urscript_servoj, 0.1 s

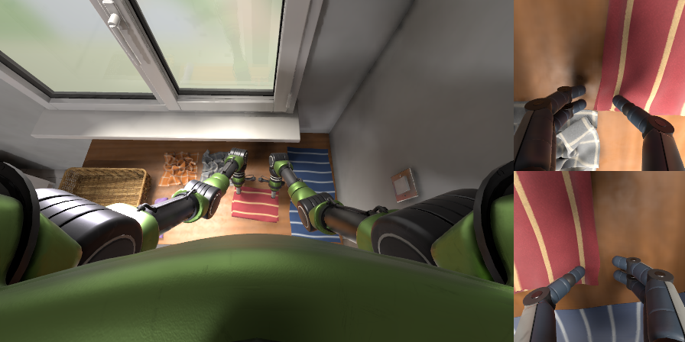R joints -18 11 49 16 -97 21, 380 -91 28, 0 0 -100, 99 -12 0, 39, tips 0 -29 145, 12 26 146, -12 27 147. L joints -20 17 39 9 -96 11, 401 90 27, -1 0 -100, -99 11 1, 37, tips 0 28 146, 12 -28 147, -12 -26 146. Torso joints 824. Base. Head 0 69. Camera 90 0 1054, 36 0 -93, 0 -100 0
servoj([-0.3180, 0.1934, 0.8558, 0.2762, -1.6897, 0.3749]) # right
rq_move(176) # right
set_thumb([0.000, -0.029, 0.145]) # right
set_index([0.012, 0.026, 0.146]) # right
set_middle([-0.012, 0.027, 0.147]) # right
servoj([-0.3404, 0.3041, 0.6877, 0.1490, -1.6787, 0.1913]) # left
rq_move(179) # left
set_thumb([0.000, 0.028, 0.146]) # left
set_index([0.012, -0.028, 0.147]) # left
set_middle([-0.012, -0.026, 0.146]) # left
set_torso([0.824])
set_base([0.000, 0.000, 0.0000])
set_head([-0.0007, 1.1997])

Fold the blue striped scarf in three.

servoj([-0.3098, 0.2164, 0.8264, 0.2692, -1.6801, 0.3658]) # right
rq_move(164) # right
set_thumb([0.000, -0.032, 0.145]) # right
set_index([0.012, 0.031, 0.146]) # right
set_middle([-0.012, 0.030, 0.146]) # right
servoj([-0.3405, 0.3289, 0.6531, 0.1454, -1.6566, 0.1907]) # left
rq_move(166) # left
set_thumb([0.000, 0.031, 0.145]) # left
set_index([0.012, -0.031, 0.147]) # left
set_middle([-0.012, -0.031, 0.146]) # left
